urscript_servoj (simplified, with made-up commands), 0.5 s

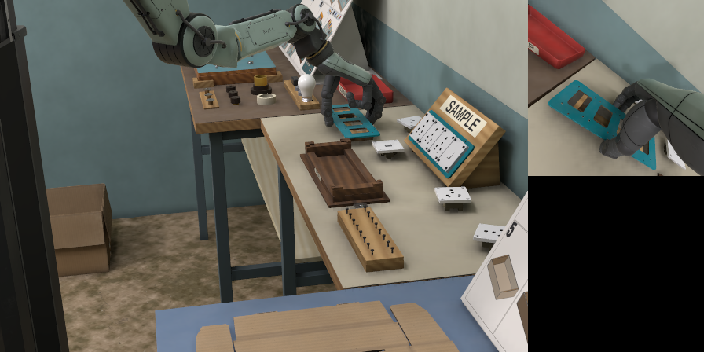R joints -56 30 61 -27 -65 48, 520 528 28, 1 0 -100, 97 23 0, 76, tips 20 8 149, 30 103 150, 8 103 150, -13 49 80. Torso joints 704. Base. Camera 528 -1388 619, -10 93 -36, 99 9 -4
servoj([-0.9790, 0.5311, 1.0615, -0.4736, -1.1315, 0.8447])
rq_move(86)
set_thumb([0.020, 0.008, 0.149])
set_index([0.030, 0.103, 0.150])
set_middle([0.008, 0.103, 0.150])
set_ring([-0.013, 0.049, 0.080])
set_torso([0.704])
set_base([0.000, 0.000, 0.0000])

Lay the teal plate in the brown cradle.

servoj([-0.9525, 0.4541, 1.2769, -0.4369, -1.2437, 0.7539])
rq_move(129)
set_thumb([0.020, 0.031, 0.147])
set_index([0.030, 0.090, 0.150])
set_middle([0.008, 0.091, 0.148])
set_ring([-0.013, 0.049, 0.074])
set_base([0.000, 0.000, 0.0002])
